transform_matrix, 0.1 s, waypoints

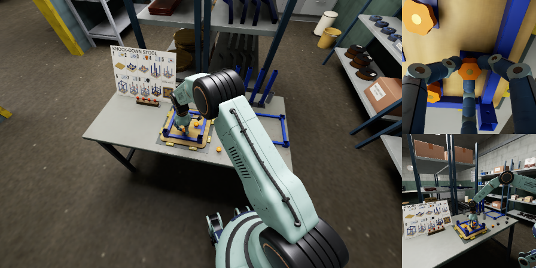R 561 182 53, -1 1 -100, -67 74 1, 25, tips 0 -19 147, 18 10 147, -18 10 147. Base. Camera 42 195 783, 54 -12 -84, -21 -98 0
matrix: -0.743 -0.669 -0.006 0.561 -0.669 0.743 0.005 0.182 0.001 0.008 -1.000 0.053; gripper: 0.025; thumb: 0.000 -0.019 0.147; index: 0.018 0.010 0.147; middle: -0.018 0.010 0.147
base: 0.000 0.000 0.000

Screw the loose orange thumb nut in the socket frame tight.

matrix: -0.763 -0.646 -0.006 0.561 -0.646 0.763 0.006 0.182 0.001 0.008 -1.000 0.053; gripper: 0.009; thumb: 0.000 -0.013 0.143; index: 0.009 0.006 0.141; middle: -0.009 0.005 0.141
